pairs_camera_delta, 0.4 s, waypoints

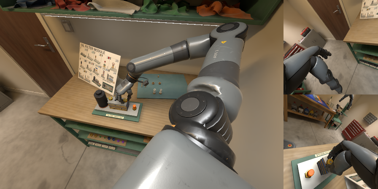R -100 33 650, 0 67 74, -89 33 -30, 19, tips 17 29 124, 25 63 124, 6 64 125, -13 41 66. L -548 212 307, 0 67 74, 74 50 -45, 96, tips 17 13 122, 29 -106 123, 6 -107 125, -18 -107 121. Base. Head -48 48. Camera 624, 0 -67 -74

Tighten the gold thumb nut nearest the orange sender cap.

R: position x=+0 y=+1 z=+1 rotation rx=-0.1 ry=+16.3 rz=+17.8 grip=-18 thumb thumb_x=+3 thumb_y=+24 thumb_z=-9 index index_x=-1 index_y=-10 index_z=-4 middle middle_x=+0 middle_y=-13 middle_z=-6 ring ring_x=+0 ring_y=+0 ring_z=-5 | L: position x=+0 y=+0 z=+0 | base forward=+0 left=+0 turn_left=+0.0
